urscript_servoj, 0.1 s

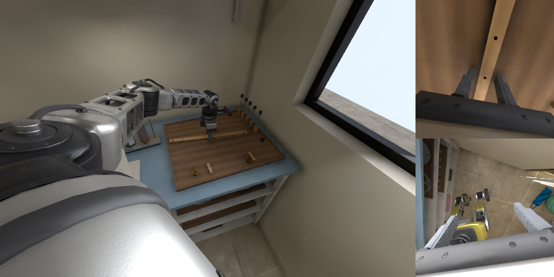R joints -4 131 43 130 -37 86 -124, 249 -205 406, 0 0 -100, 0 -100 0, 110. L joints 68 49 -89 54 -92 69 -32, 515 432 26, 1 0 -100, -60 -80 -1, 40. Torso joints 462. Base. Head 43 44. Camera 100 56 540, 53 49 -69, 68 -73 0
servoj([-0.0682, 2.2859, 0.7464, 2.2775, -0.6447, 1.4967, -2.1600]) # right
rq_move(0) # right
servoj([1.1921, 0.8611, -1.5587, 0.9435, -1.6134, 1.1970, -0.5588]) # left
rq_move(162) # left
set_torso([0.462])
set_base([0.000, 0.000, 0.0000])
set_head([0.7508, 0.7601])

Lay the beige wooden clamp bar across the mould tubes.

servoj([1.1939, 0.8625, -1.5586, 0.9460, -1.6135, 1.1990, -0.5576]) # left
rq_move(232) # left
